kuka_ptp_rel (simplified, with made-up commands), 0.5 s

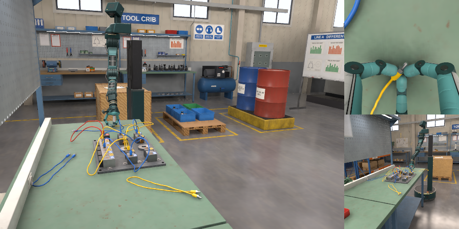R joints -77 38 33 9 -30 157, 213 531 852, 10 0 -99, 1 -100 0, 11, tips 0 -17 135, 11 7 135, -10 6 135. Torso joints 816. Base. Camera 576 2410 1414, -40 -88 -24, -91 41 2

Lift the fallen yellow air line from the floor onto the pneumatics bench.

PTP_REL {A1 -0.02, A2 0.17, A3 -0.38, A4 0.01, A5 0.21, A6 -0.02}
GRIP(13.9)
SET_thumb({thumb_x 0.0, thumb_y -12.7, thumb_z 7.4})
SET_index({index_x 7.0, index_y 9.0, index_z 7.0})
SET_middle({middle_x -2.0, middle_y 9.0, middle_z 3.9})
